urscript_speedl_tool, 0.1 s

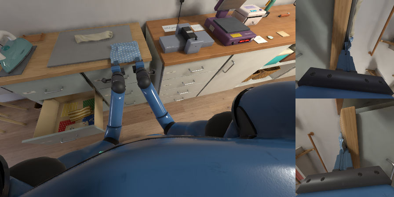R -72 471 562, -23 10 97, 2 99 -10, 3. L -211 471 529, -23 10 97, -2 -99 10, 3. Base. Camera 1334, 0 88 48, 100 0 0

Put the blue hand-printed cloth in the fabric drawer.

speedl(in_tool([-0.006, -0.115, -0.017, 0.00, 0.00, 0.00]), a=5) # right
rq_move(255) # right
speedl(in_tool([0.003, 0.110, -0.020, 0.00, 0.00, 0.00]), a=5) # left
rq_move(255) # left
set_base([0.000, 0.000, 0.00])
